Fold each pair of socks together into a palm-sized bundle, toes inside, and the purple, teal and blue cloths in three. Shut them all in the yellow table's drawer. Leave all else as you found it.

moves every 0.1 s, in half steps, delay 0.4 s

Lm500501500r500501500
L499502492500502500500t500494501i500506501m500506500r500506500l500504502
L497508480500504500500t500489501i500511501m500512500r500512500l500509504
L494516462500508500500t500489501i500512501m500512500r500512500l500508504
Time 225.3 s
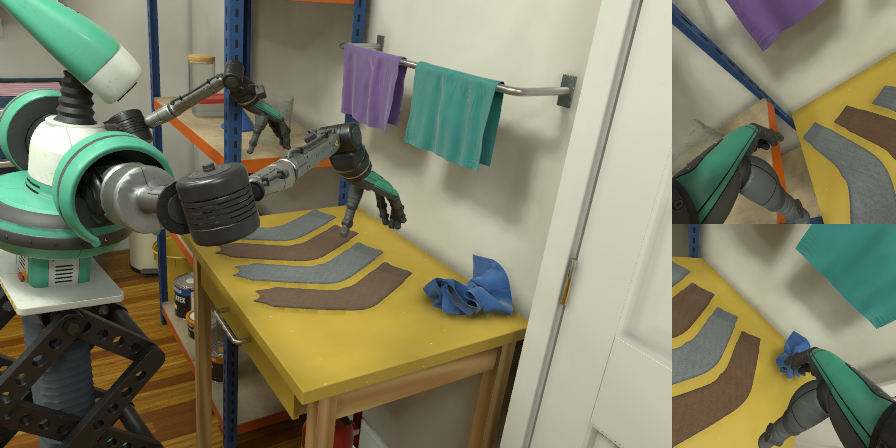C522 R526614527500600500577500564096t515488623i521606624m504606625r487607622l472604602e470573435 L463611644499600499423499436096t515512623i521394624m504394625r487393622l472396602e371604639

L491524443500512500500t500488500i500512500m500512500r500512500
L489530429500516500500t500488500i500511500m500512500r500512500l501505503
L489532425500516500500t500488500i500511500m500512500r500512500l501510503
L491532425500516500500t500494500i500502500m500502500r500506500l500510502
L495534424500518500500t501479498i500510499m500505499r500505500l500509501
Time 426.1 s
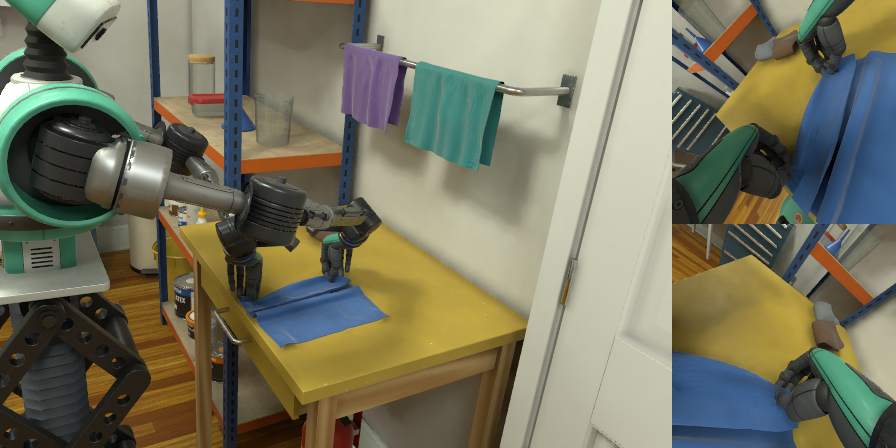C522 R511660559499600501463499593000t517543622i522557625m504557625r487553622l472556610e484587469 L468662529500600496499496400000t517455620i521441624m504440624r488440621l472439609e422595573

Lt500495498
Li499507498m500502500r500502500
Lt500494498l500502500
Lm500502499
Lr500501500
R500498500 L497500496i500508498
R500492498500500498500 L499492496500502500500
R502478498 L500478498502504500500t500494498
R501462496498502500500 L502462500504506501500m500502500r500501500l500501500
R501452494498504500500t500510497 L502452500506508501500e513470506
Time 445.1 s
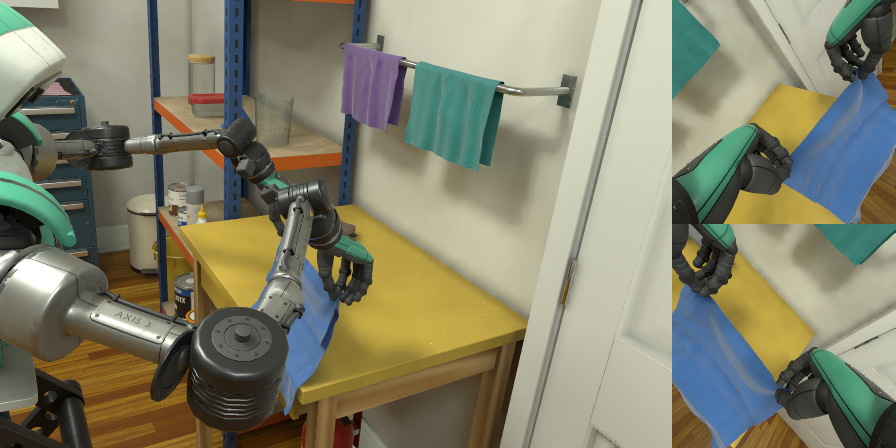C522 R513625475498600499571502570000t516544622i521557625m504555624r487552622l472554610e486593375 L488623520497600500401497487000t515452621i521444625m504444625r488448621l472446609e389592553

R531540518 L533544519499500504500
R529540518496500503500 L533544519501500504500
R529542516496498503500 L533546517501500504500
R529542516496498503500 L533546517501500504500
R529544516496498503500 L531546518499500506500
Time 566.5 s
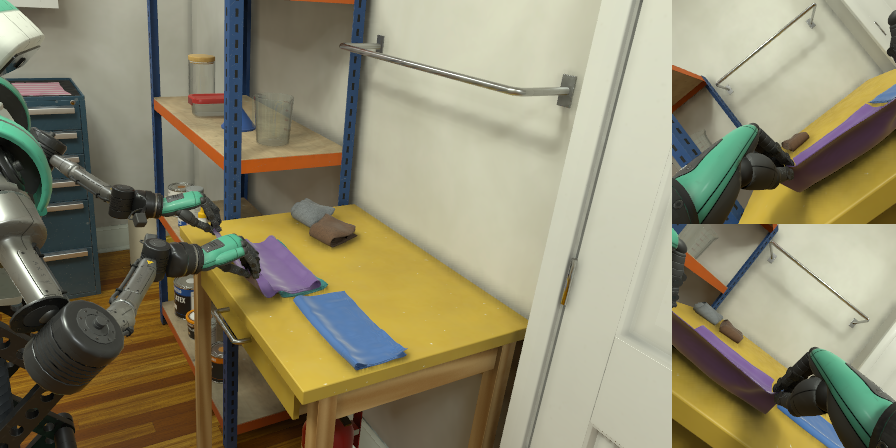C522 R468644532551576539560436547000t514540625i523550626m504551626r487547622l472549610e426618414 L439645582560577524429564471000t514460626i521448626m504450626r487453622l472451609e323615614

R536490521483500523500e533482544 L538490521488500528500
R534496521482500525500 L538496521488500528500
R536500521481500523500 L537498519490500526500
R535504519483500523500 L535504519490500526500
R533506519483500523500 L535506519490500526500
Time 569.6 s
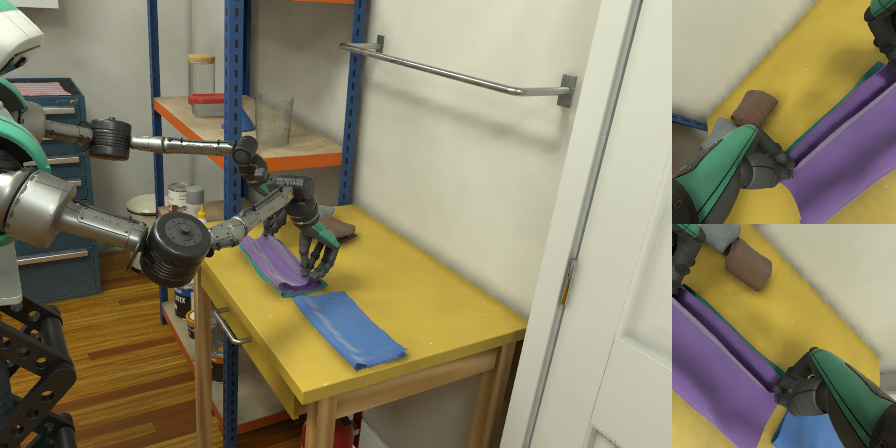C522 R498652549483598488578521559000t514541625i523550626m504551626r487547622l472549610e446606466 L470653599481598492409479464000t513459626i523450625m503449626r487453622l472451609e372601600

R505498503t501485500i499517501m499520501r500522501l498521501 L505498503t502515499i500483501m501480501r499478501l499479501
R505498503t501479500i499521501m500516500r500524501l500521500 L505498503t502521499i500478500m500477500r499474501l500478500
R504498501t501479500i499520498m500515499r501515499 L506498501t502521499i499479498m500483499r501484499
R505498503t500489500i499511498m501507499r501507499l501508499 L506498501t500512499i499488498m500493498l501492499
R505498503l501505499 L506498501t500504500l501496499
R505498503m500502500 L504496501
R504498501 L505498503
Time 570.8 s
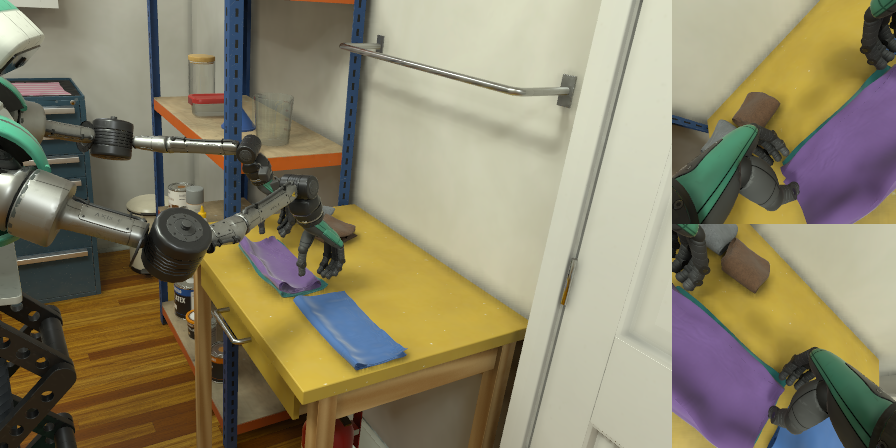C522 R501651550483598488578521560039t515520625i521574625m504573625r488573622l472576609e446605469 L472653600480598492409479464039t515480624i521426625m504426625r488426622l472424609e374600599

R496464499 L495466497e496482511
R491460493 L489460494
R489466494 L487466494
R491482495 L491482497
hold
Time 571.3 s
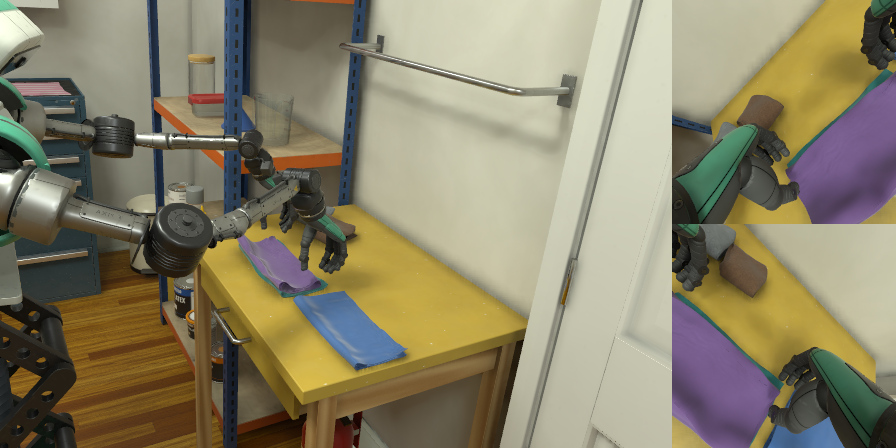C522 R501647551483598488578521560038t515520625i521573625m504573625r488573622l472576609e446603470 L473649601481598492409479464038t515480624i521427626m504426625r488426622l472424609e375598598

hold
hold
hold
R491494491503500495500t500502500i500498500m500498500r500499500l501498500 L495494495501500496500t500502500i500497500m500498501r500497500l500497500
R481490481507500491500t500506499m500499500e505508451 L491490491503500493500t500508500i500491500m500492501r500492500l500492500
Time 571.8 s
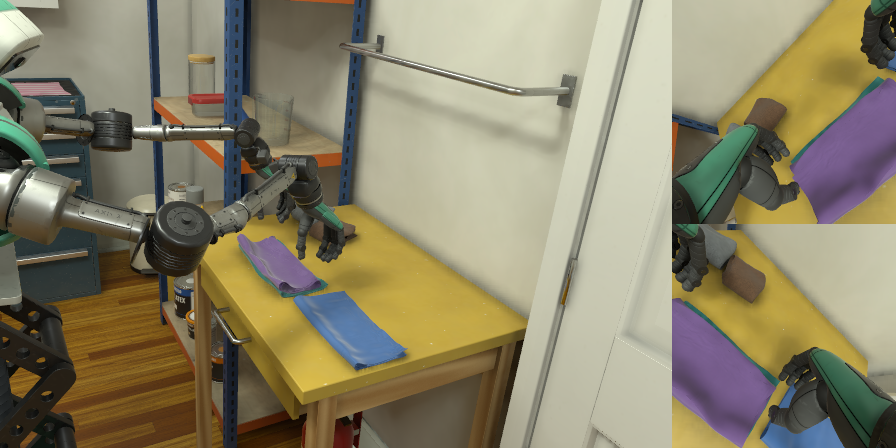C522 R500641550484598488578521560038t515520625i521573625m504573625r488573622l472576609e447602468 L471643600481598492409479464038t515480624i521427626m504426625r488426622l472424609e373595601

R466486465512500484500t500501500m500498500 L481486485506500487500t500510500i500489500m500490500r500489500l500490500
R454484452517500479500l500499500 L476482477507500483500
R447486443519500477500t500498500 L472480474507500481500
R444488440520500475500 L470478474507500481500t500502500r500499500
R444494440520500475500 L470480474507500481500
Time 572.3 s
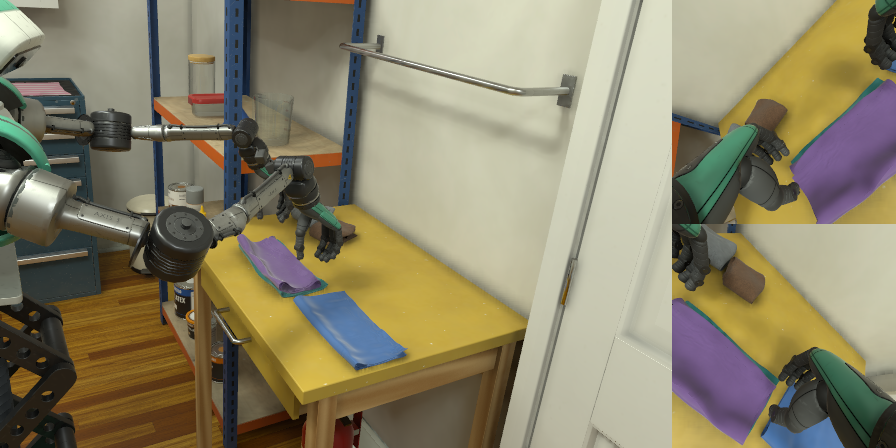C522 R498641548487599490578517560035t515522625i521571625m504572625r488573622l473575609e448603463 L470642599483598493409482464043t515482624i521424626m504424626r488423622l472421609e371596602

R444498440520500475500 L470482474506500483500
R446500439520500475500 L472482474506500483500
R446504437520498475500 L472482474506500483500
R441512434520498473500e448468399 L470482472507500483500
R439518430520500473500e445454403 L468482473507500483500e468500515
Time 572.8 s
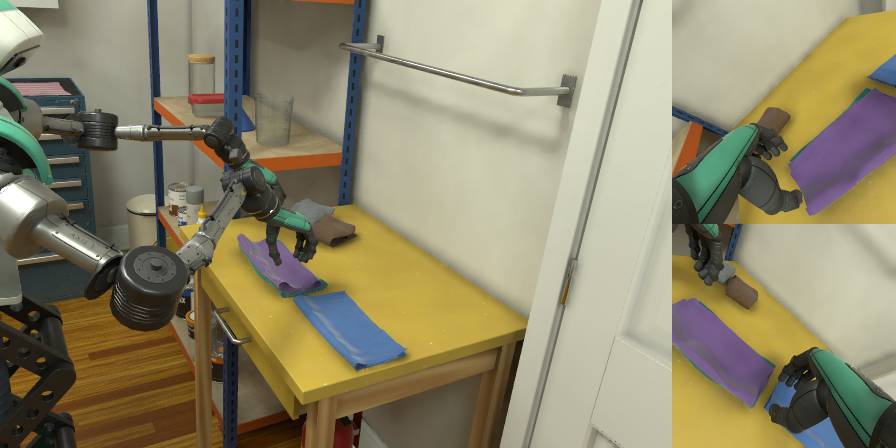C522 R486638534509599507579489560034t515522624i521571625m504571625r488572622l473574609e443608434 L464637593500600501407500463059t515490624i521416626m504416625r488415622l472414609e360599610

R439528428520500473500 L468482473507500483500
R443536430520498473500 L470480474507500483500
R447544433520498475500 L470488474506500483500
R455548440520498475500 L472490474506500485500
R464550449522498472500 L476494475504500487500
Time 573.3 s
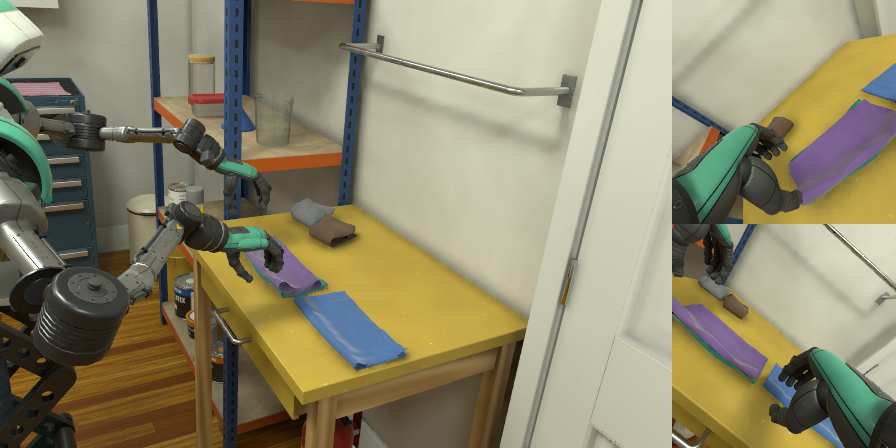C522 R474639520530592523573462556034t515522624i521571625m504571625r488572622l473574609e430602407 L458633587515599506408516463060t515491625i521416626m504416625r488415622l472414609e351600614

R475554457522498472500 L481498479505500491500
R482562464522500472500 L483500480503500491500
R487568470522500472500 L483500480503500491500
R488578474522498472500 L485500480503500493500
R490584475522498472500 L487500482503500493500
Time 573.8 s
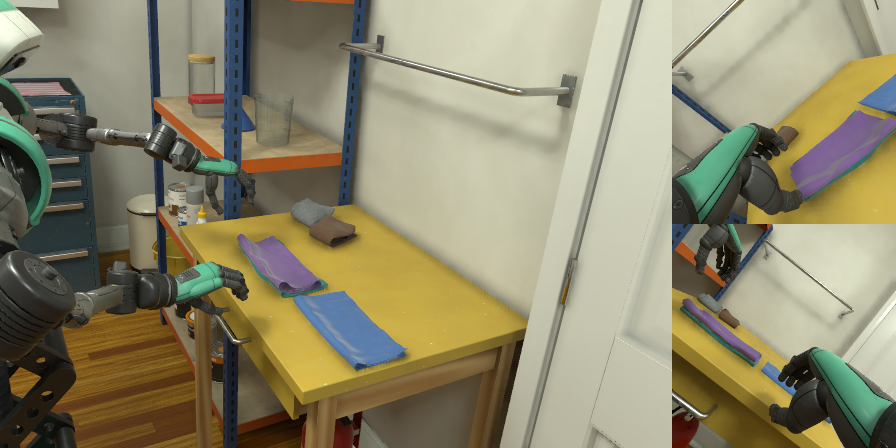C522 R460650503552574542558433546034t515522624i521571625m504571625r488572622l473574609e420592395 L450629580531594512412533465060t515491625i521416626m504416625r488415622l472414609e345602616

R491590479522500472500e478594540 L489500481
R493590483520500475500 L489502483501502496500
R497572490515498480500 L494500489
R499552494508500487500 L495502495
R502526498503500493500 L497498496
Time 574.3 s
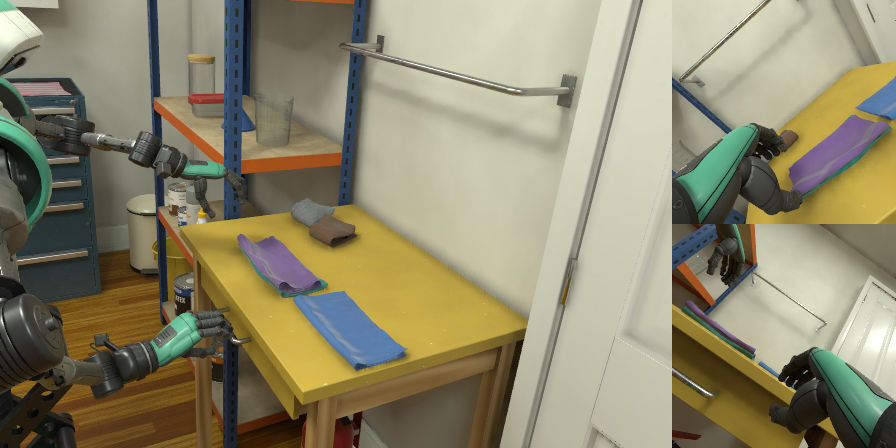C522 R457667495567549555538413531034t515522624i521571625m504571625r488572622l473574609e415609398 L446629575538591515415541466060t515491625i521416626m504416625r488415622l472414609e343604616

hold
hold
hold
hold
B500501500
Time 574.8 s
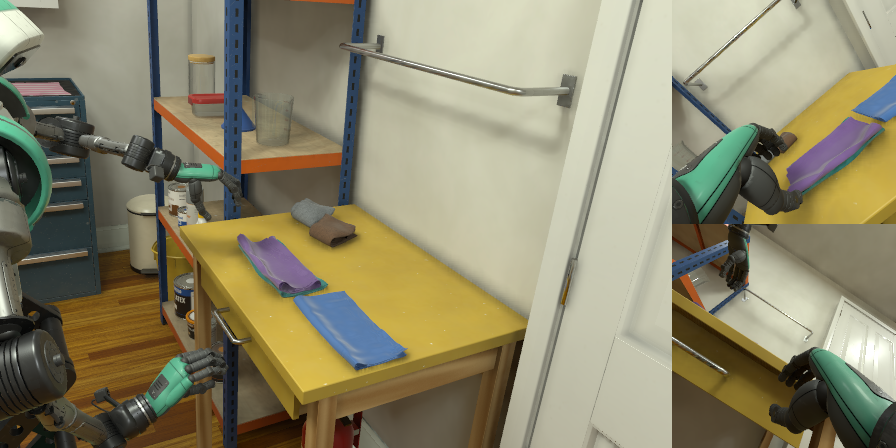C522 R456683493573531561523405520034t515522624i521571625m504571625r488572622l473574609e410626408 L445629572539591515416542467060t515491625i521416626m504416625r488415622l472414609e342605615

B500507500
B500519499
B501533499
R497496507500500500500 B501544498
R497496509 B501551498
B501554498
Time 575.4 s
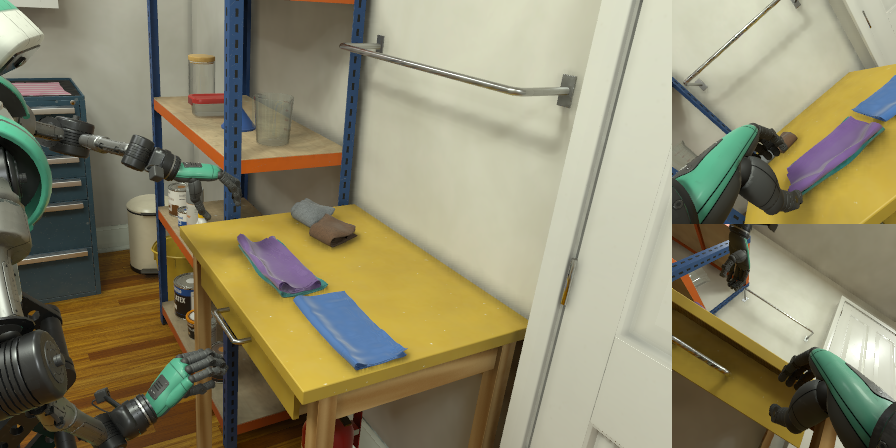C522 R456683493573531561524405520034t515522624i521571625m504571625r488572622l473574609e410626408 L445629572539591516416542467060t515491625i521416626m504416625r488415622l472414609e342605616

B502552499
B501547499
B501538499
B500527499
B500513499
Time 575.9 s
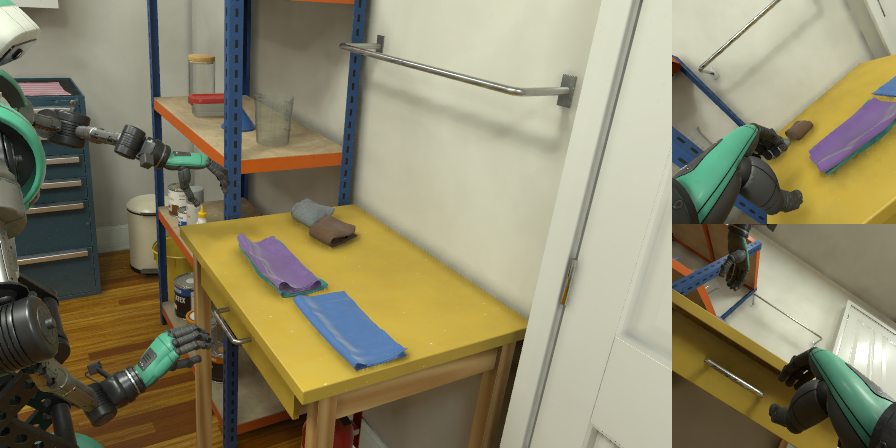C522 R444683515573531561524405520034t515522624i521571625m504571625r488572622l473574609e399626428 L432629595540591515416542467060t515491625i521416626m504416625r488415622l472414609e332605636

hold
hold
hold
hold
hold
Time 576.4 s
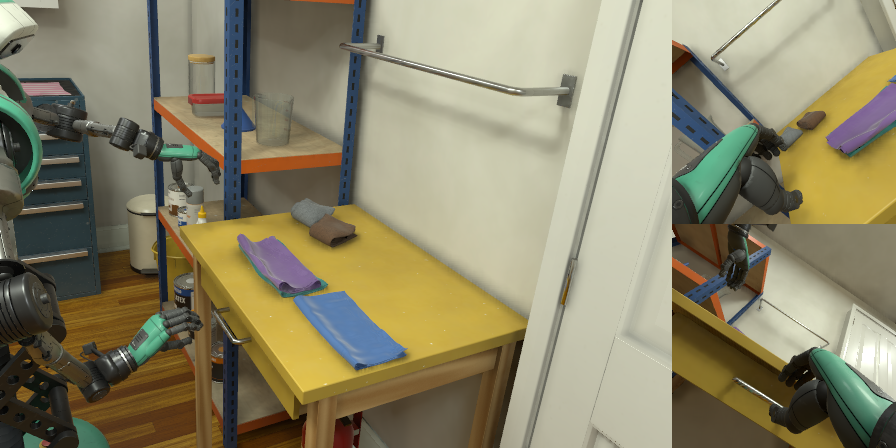C522 R436683528574531560524405520034t515522624i521571625m504571625r488572622l473574609e390626443 L425629608540591514415542467060t515491625i521416626m504416625r488415622l472414609e324605651

hold
hold
hold
hold
hold
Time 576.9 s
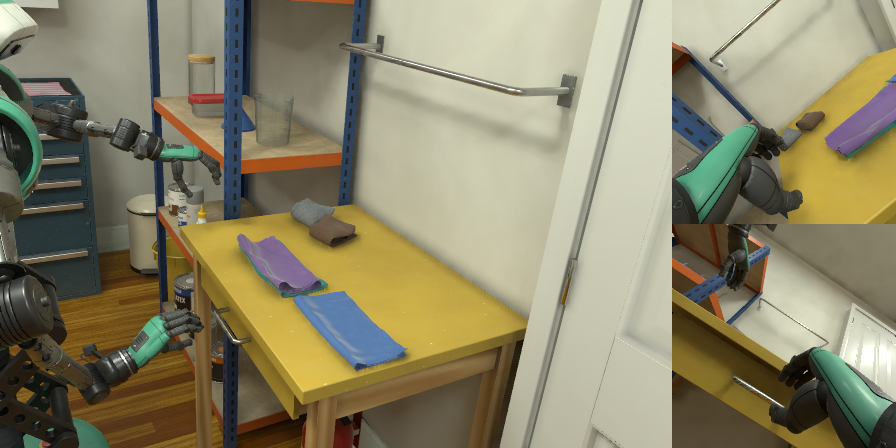C522 R437683527574531560524405520034t515522624i521571625m504571625r488572622l473574609e390626443 L426629607540591515415542468060t515491625i521416626m504416625r488415622l472414609e324605651

R505500505
R510504511502502498500
R519506517503504495500
R526508522503504495500
R532508525503502495500
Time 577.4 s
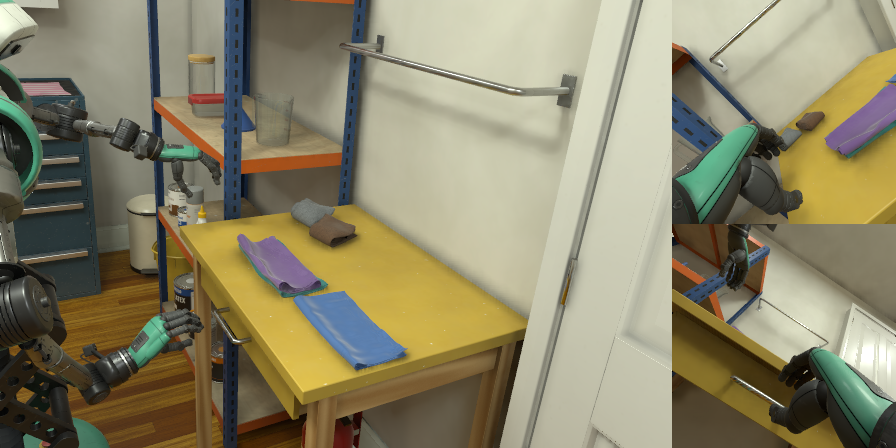C522 R437683527574531560524405519034t515522624i521571625m504571625r488572622l473574609e390626443 L426629607540591515415542468060t515491625i521416626m504416625r488415622l472414609e324605651

R532510527503502495500
R534508527
R534508525
R536506523
R533504519
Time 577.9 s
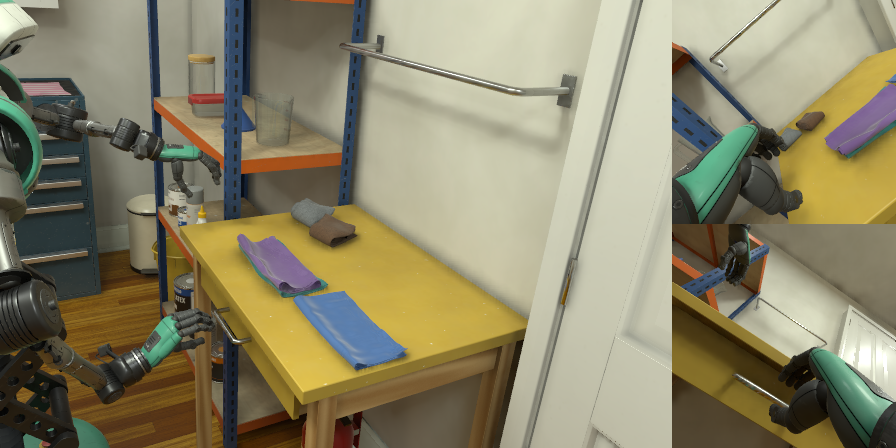C522 R443685533576526560521404516034t515522624i521571625m504571625r488572622l473574609e390630448 L426629607540591515415542468060t515491625i521416626m504416625r488415622l472414609e324605651

R526502514
R516502510
R509500505
hold
R500500500
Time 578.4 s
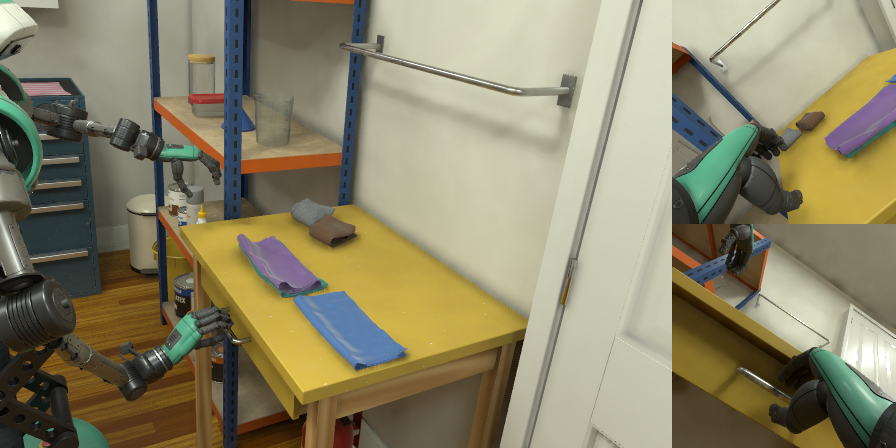C522 R452686539576525559520403515034t515522624i521571625m504571625r488572622l473574609e392634455 L426629607540591515415542468060t515491625i521416626m504416625r488415622l472414609e324605651

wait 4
R498500500
hold
hold
hold
Rt500504500i500496500m500495500r500494500l500495500
hold
Rt500504500i500496500m500495500r500494500l500495500
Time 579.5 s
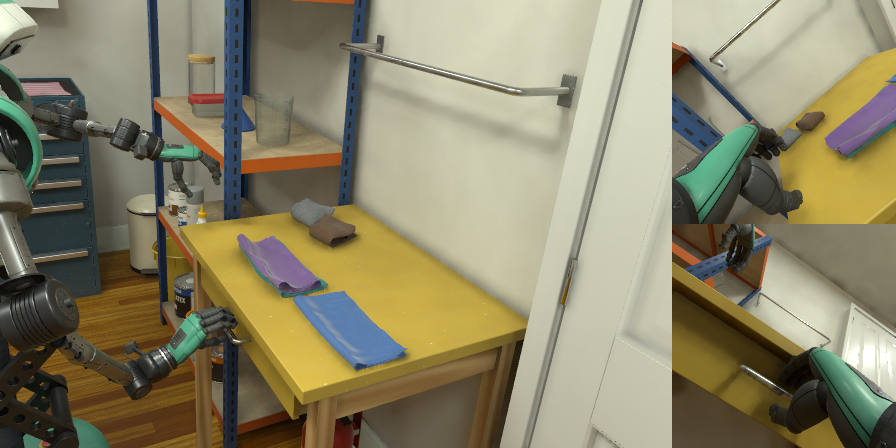C522 R454687540576526559520403516034t515522624i521571625m504571625r488572622l473574609e393635457 L426629607540591515415542468060t515491625i521416626m504416625r488415622l472414609e324605651

Rt500504500i500496500m500495500r500494500l500495500
Rt500504500i500496500m500495500r500494500l500495500
Rt500504500i500496500m500495500r500494500l500495500
Rt500504500i500496500m500495500r500494500l500495500
Rt500504500i500496500m500495500r500494500l500495500
Rt500504500i500495500m500495500r500494500l500495500
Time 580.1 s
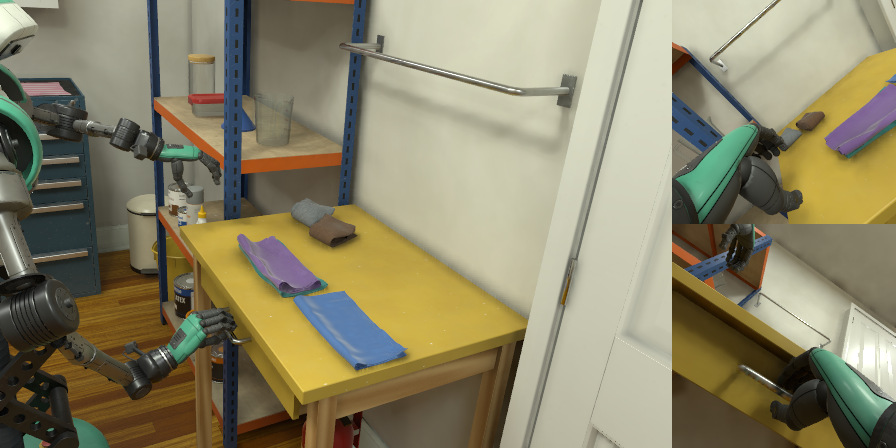C522 R454687540576526559520403516023t515527624i521566625m504564625r488564622l472567609e393635457 L426629607540591515415542468060t515491625i521416626m504416625r488415622l472414609e324605651

Rt500504500i500495500m500495500r500494499l500495500
Rt499504500i500495500m500495500r500499499l500495500
Rt499500500i500495500m500500499l500495500
Rt500508497i500496498m500498498r500497499
Rt503523491i500488495m501494497r500496498
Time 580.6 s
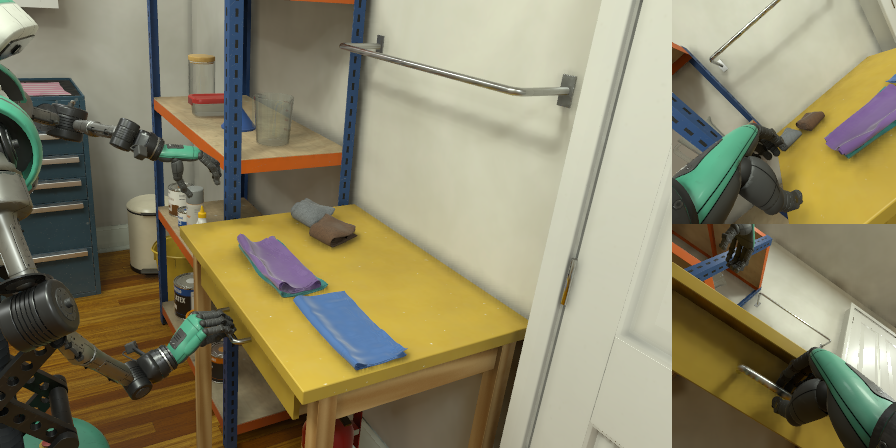C522 R454687540577525559520403516010t516533624i521559625m504557626r488556623l472559609e393635457 L426629607540591515415542468060t515491625i521416626m504416625r488415622l472414609e324605651

Rt505536482i499481491m501489495r501494498l501498499
Rt505538480i499480490m501488495r501493497l501497499
Ri498479490m500488494r501494498
hold
hold
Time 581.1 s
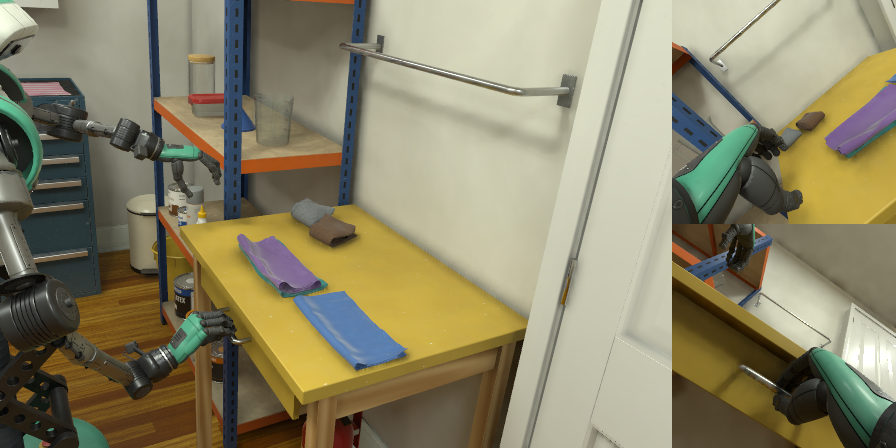C522 R454687540577526559520403516005t515536624i521556625m504555625r487555622l472554609e393635457 L426629607540591515415542468060t515491625i521416626m504416625r488415622l472414609e324605651

Rr501494498
hold
hold
R489498496
R483498493
R474498486
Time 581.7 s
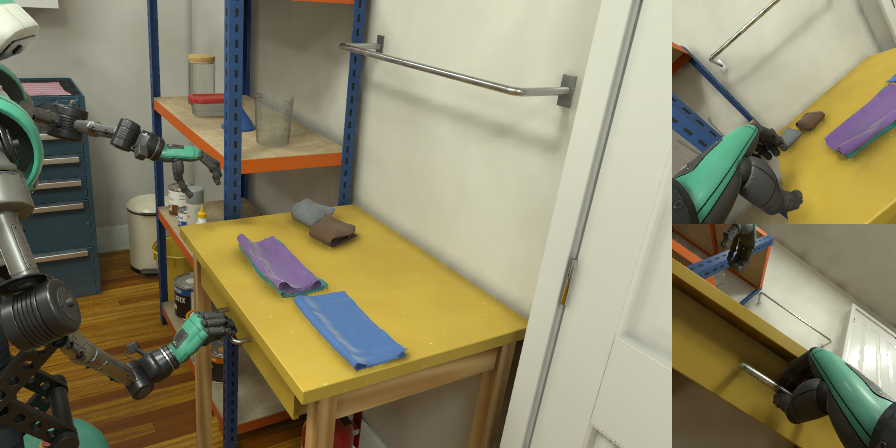C522 R455687540577526559520403517000t516538623i522555625m503552624r488553622l473554609e393635457 L426629607539591515415542468060t515491625i521416626m504416625r488415622l472414609e324605651

R465498481
R461498480
R461498480
R461498480
R461498480
R461498480
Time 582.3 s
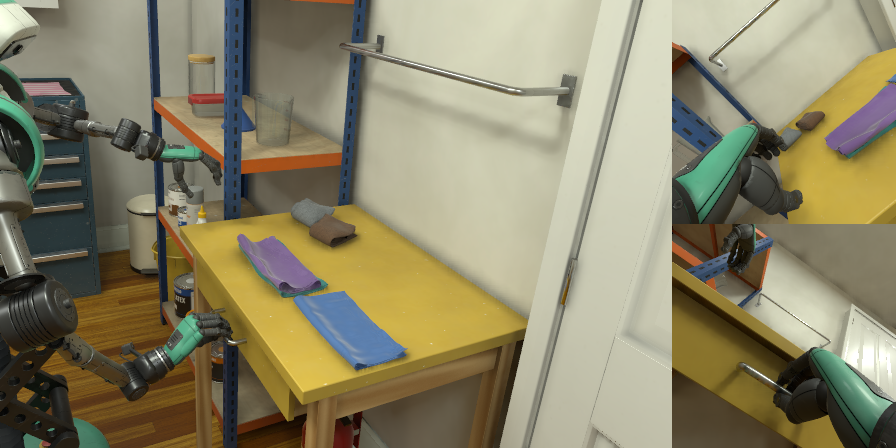C522 R451687538577526559520403516000t516538623i522555625m503552625r488553622l473555609e392635456 L426629607539591515415542468060t515491625i521416626m504416625r488415622l472414609e324605651

R463496481
R469496484m502491495l499496499
R476498487
R480498491
hold
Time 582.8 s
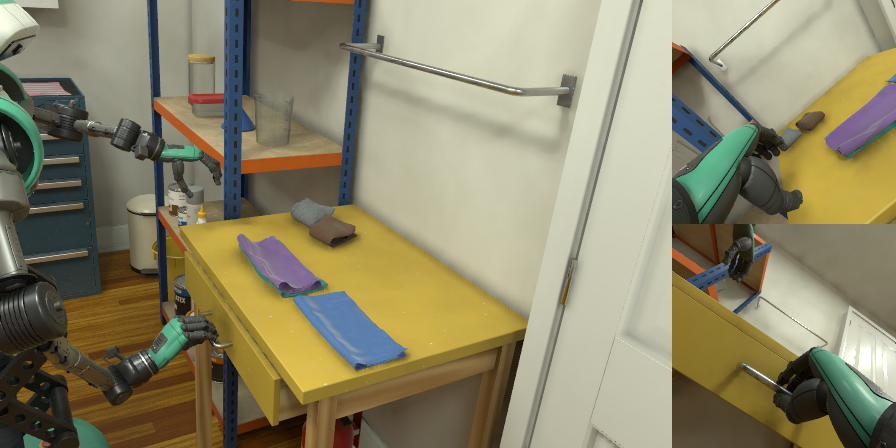C522 R444687534577526559520403517000t516538623i522555625m503552625r488553622l473555609e390633452 L426629607539591515415542468060t515491625i521416626m504416625r488415622l472414609e324605651

Rl500495499
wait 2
R485498492
R476498489501498504500
R465496483
R458496478501500504500
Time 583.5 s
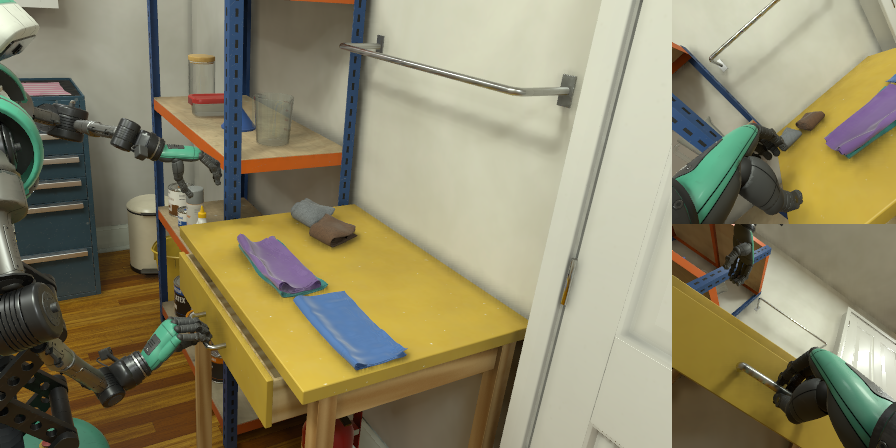C522 R442687533577526558520403517001t516538623i522555625m503552625r488553622l472554610e389633450 L426629607539591515415542468060t515491625i521416626m504416625r488415622l472414609e324605651

R452498475501500504500
R452498475501498504500
R451496473501498506500
R452496475499500506500
R450498475499500506500
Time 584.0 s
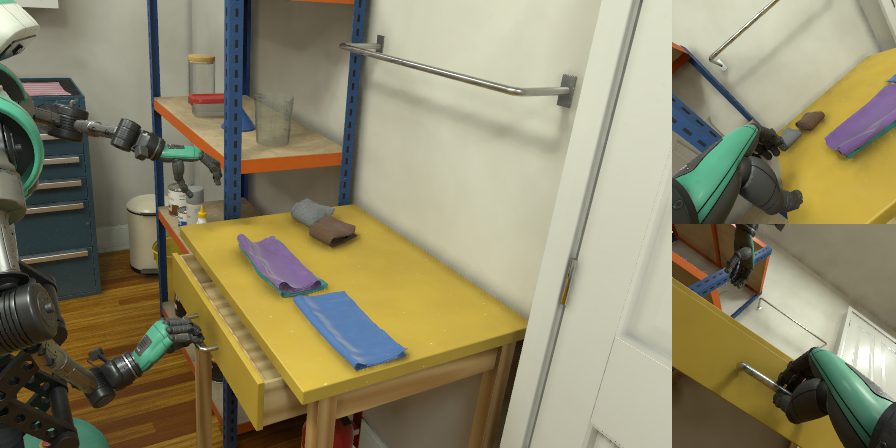C522 R437687530577528558521404518001t516538623i522555625m503552625r488553622l472554610e388631448 L426629607539591515415542468060t515491625i521416626m504416625r488415622l472414609e324605651

R452498475
R449498473501498504500
R449496473499498506500
R449496473499498506500
R452496475499500506500
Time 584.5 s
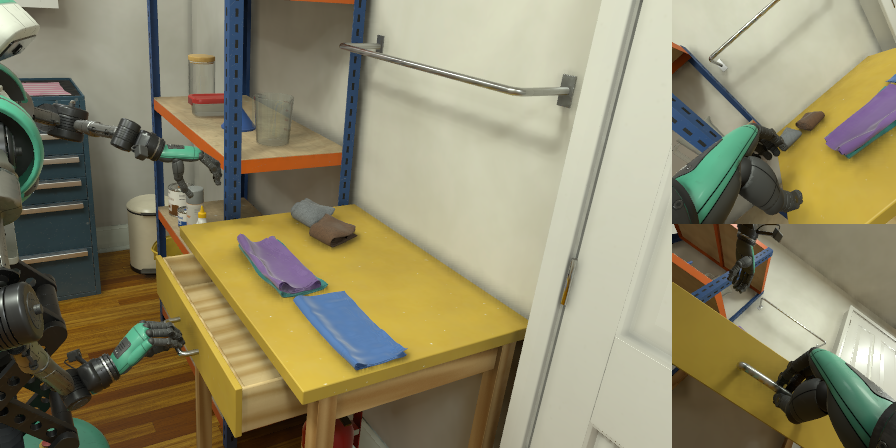C522 R428687525576532557525405520001t516538623i522555625m503552625r488553622l472554610e386628443 L426629607539591515415542468060t515491625i521416626m504416625r488415622l472414609e324605651

R452498475499500506500
R452498475499498506500
R452496475499498506500
R454496477499500506500t503535481i497480490m501492496l501496498
R461496480
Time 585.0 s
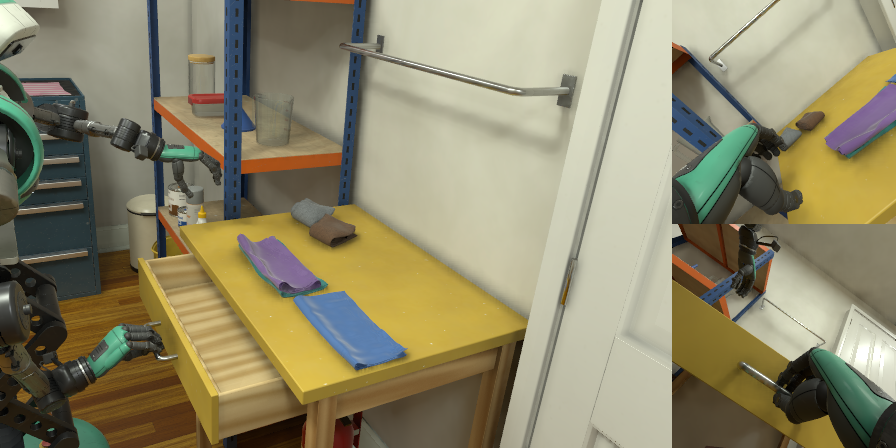C522 R418687519574536556528407523001t516538623i522555625m503552625r488553622l472553610e384625439 L426629607539591515415542468060t515491625i521416626m504416625r488415622l472414609e324605651

R470498486501498504500
R478498491i497479490l501495498
hold
hold
Ri500481491l502495498
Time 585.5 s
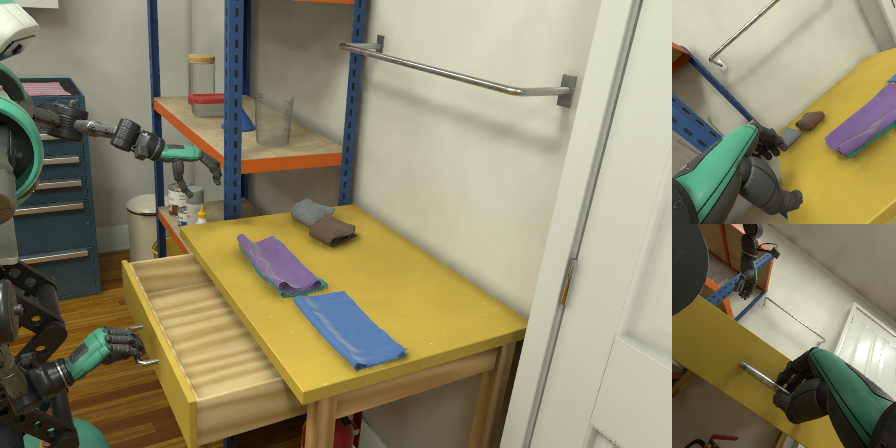C522 R411687515573540555531408525000t516538623i523554625m503552625r488553622l473553609e382623436 L426629607539591515415542468060t515491625i521416626m504416625r488415622l472414609e324605651

R489496494
R487496492
R480496491503500504500
R474496488
R469496484501500504500
R467496483501500504500
R465496481501500504500
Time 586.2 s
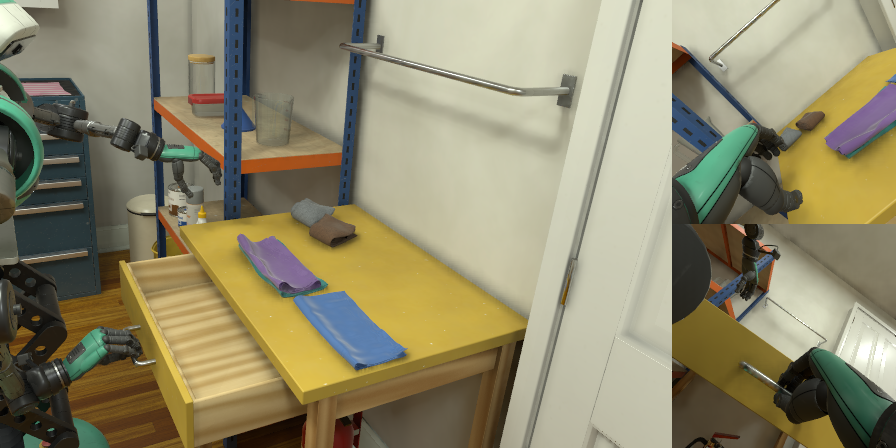C522 R409688514573541555531409526000t516538623i520554625m503552625r488552622l472553609e382622435 L426629607539591515415542468060t515491625i521416626m504416625r488415622l472414609e324605651

R465496481501500504500
R467496483501500504500
R467496483501500504500
R465496481501500504500
R465496481501500504500
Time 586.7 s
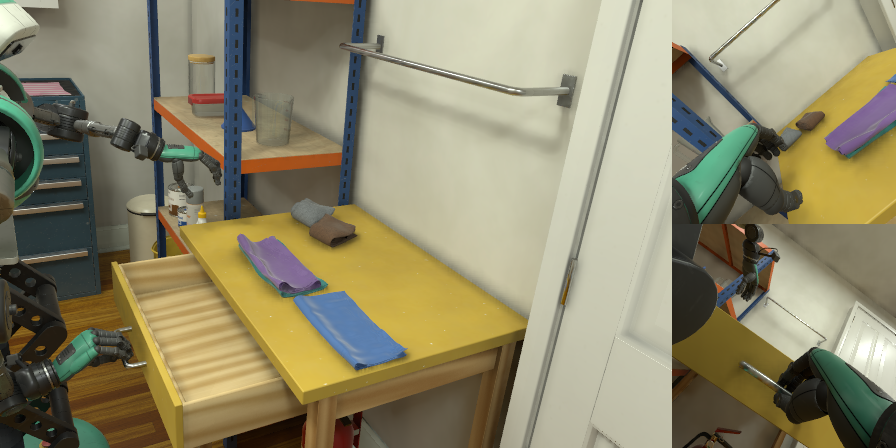C522 R405688512572543555533410527000t516538623i521554625m503552625r488552622l472553609e381621434 L426629607539591515415542468060t515491625i521416626m504416625r488415622l472414609e324605651

R467496483501498504500
R467496483501498504500
R467496483501500504500
R472496486501500504500i499480490
R478496489
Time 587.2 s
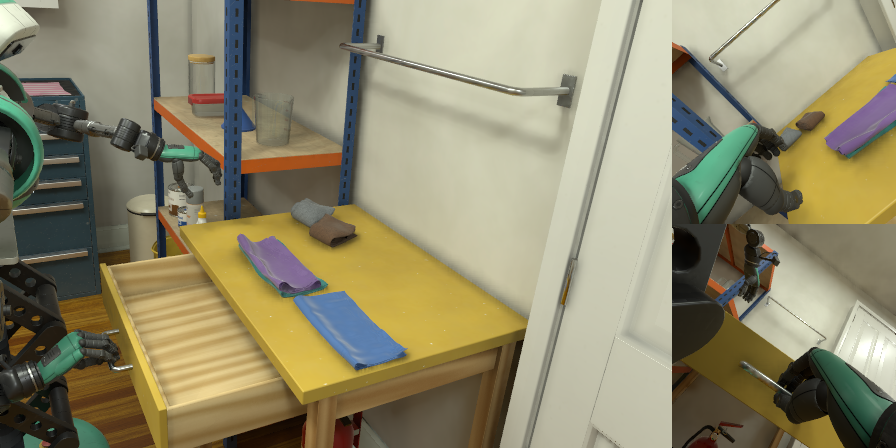C522 R399688508571545554535411528000t516538623i521554625m503552625r488552622l472553609e379620433 L426629607539591515415542468060t515491625i521416626m504416625r488415622l472414609e324605651

R483496493
hold
R487496494
hold
Rt503527487i499485493m501495497r500497499l502497499
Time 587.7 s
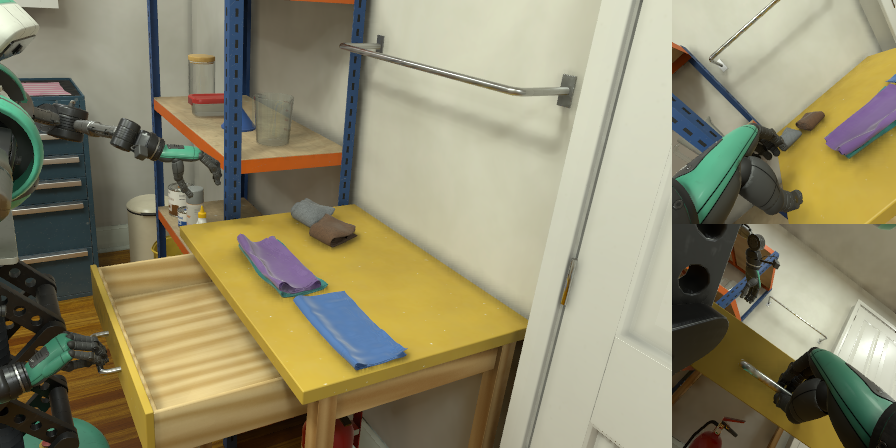C522 R395688506570547554536412529000t516538623i520554625m503552625r488552622l472553609e378619432 L426629607539591515415542468060t515491625i521416626m504416625r488415622l472414609e324605651

R491496497t501510497i500495498m501498499r500499500l501499500
R496496499t500499500i501500500m500501500r500501500l500501500
Rt500499500i501501500r500501500l500501500
Rt500499500i500502500m499502500r500502500l499502500
Rt500499499i500502499m500502499r500503500l500502500
Rt500495499i500505499m500507499r500508499l500506500
Rt500489500i501512500m500516500r501509499l500511500
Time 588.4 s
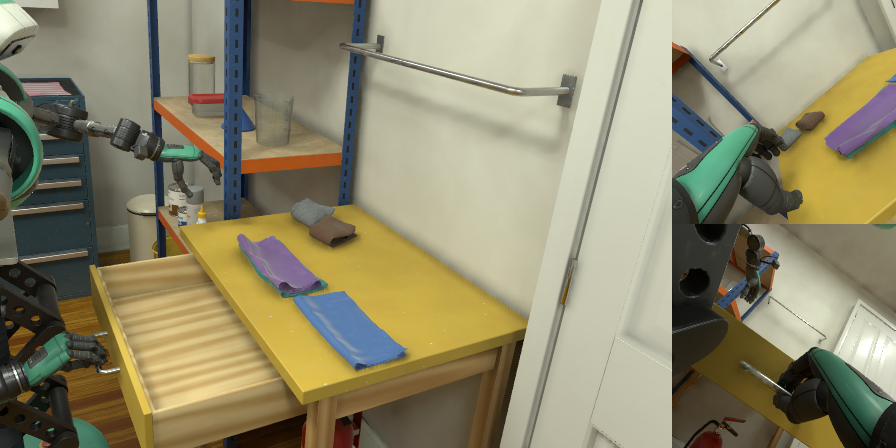C522 R394688506570547554537412529003t516536624i520555625m504553625r488553622l472554609e378619432 L426629607539591515415542468060t515491625i521416626m504416625r488415622l472414609e324605651

Rt500484501i501517501m501519500r500512500l499514500
Rt500490501i501511501m501512501r500511500l500510501
Rr499509500l501510500
Rl501506500
Rt500501500i500499500m500499500
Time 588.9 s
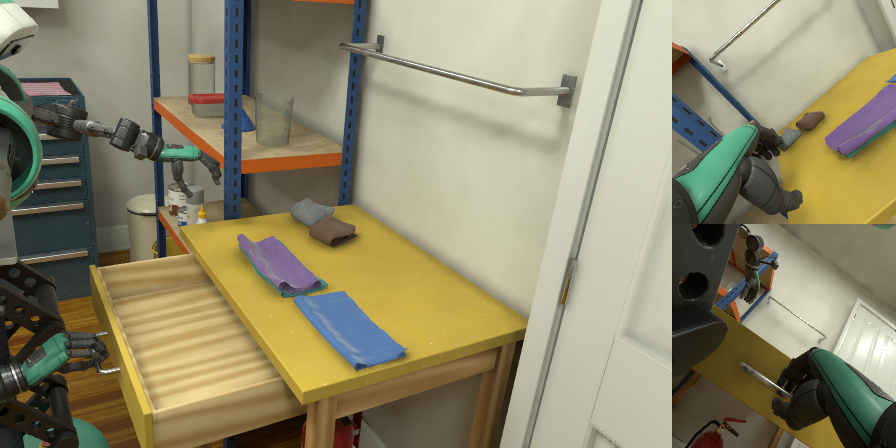C522 R394687506570547554537412529022t515528623i521565625m503565625r488562621l472562609e378619431 L426629607540591515415542468060t515491625i521416626m504416625r488415622l472414609e324605651

hold
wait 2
R484494490
R469484482t500497500i500503500m500503500r500503500l500503500
R462468475t500493500i500507500m500507500r500507500l500507500
R466454477
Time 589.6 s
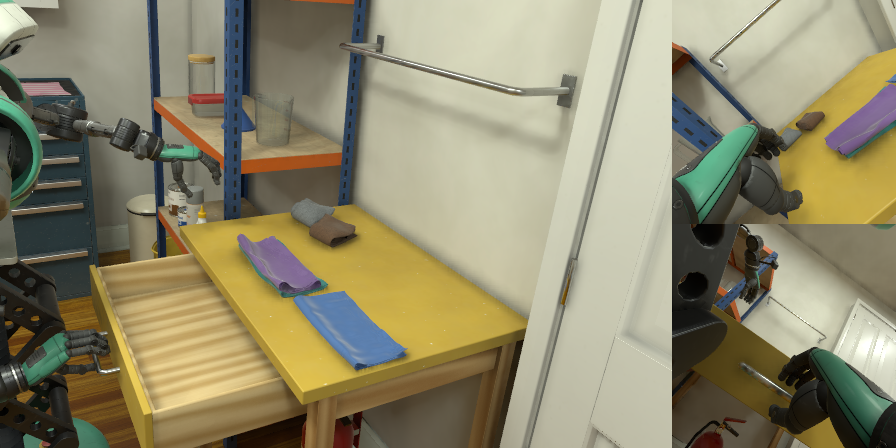C522 R394687506570547554537412529036t515521624i521572625m504572625r487573621l473575609e378619431 L426629607540591515415542468060t515491625i521416626m504416625r488415622l472414609e324605651

R481436485
R499424494
R510420500500498500500
R515426506502496500500
R524444515
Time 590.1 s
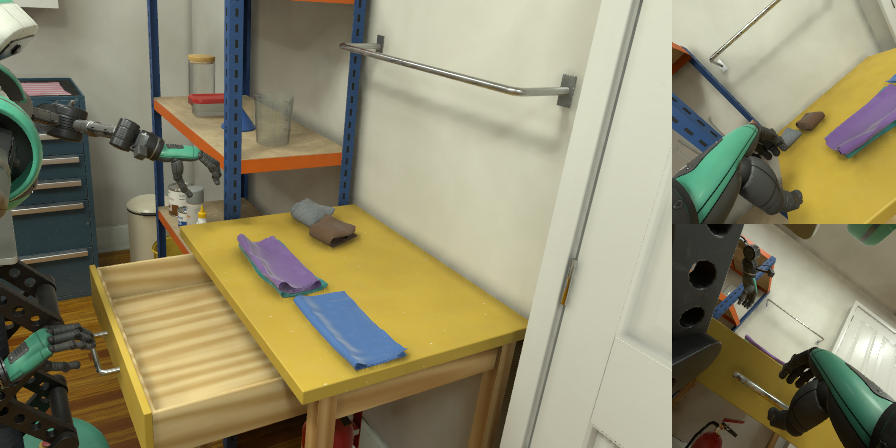C522 R387681501570547554537412529047t515516624i521578625m504578625r487578621l473580609e378615429 L426629607540591515415542468060t515491625i521416626m504416625r488415622l472414609e324605651

R538464525
R561476541500498498500
R579482555
R590484561500498500500
R588484563
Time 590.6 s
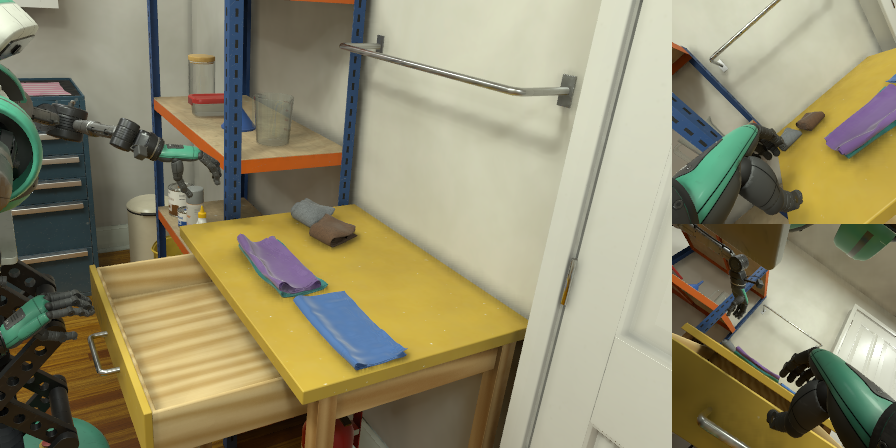C522 R389663502569547555537412529050t515515624i521579625m504579625r487580621l473581609e386601425 L426629607540591515415542468060t515491625i521416626m504416625r488415622l472414609e324605651

R583484564500498500500
R576482563500498502500
R572482564498498502500
R569482566497498505500
R567482569497498505500
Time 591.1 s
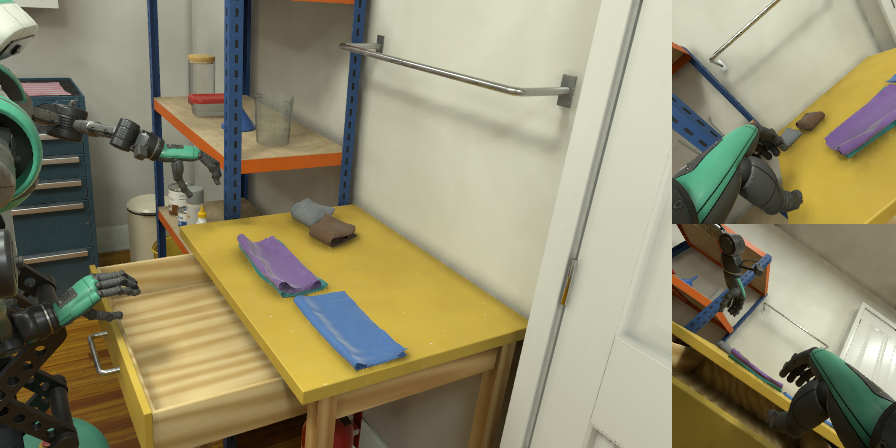C522 R407659514568547556536412530050t515515624i521579625m504579625r487580621l473581609e391598426 L426629607540591515415542468060t515491625i521416626m504416625r488415622l472414609e324605651

R567478569495498505500
R567474569493500507500e521520521
R567470569493500509500
R565468569492498511500
R563466569488498514500
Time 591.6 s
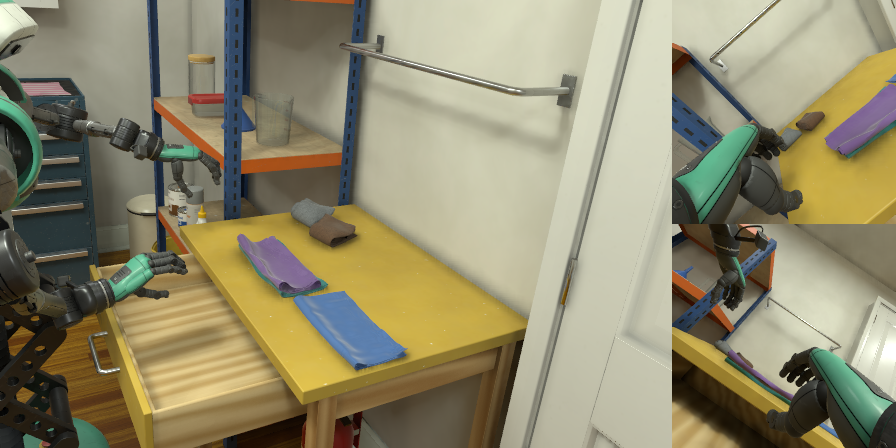C522 R427654533566550557538413532050t515515624i521579625m504579625r487580621l473581609e394601429 L426629607540591515415542468060t515491625i521416626m504416625r488415622l472414609e324605651

R563466569488498514500
R563470569488498514500
R565476571490498512500
R568480573490498512500e544526564
R568484573490498512500e549516571
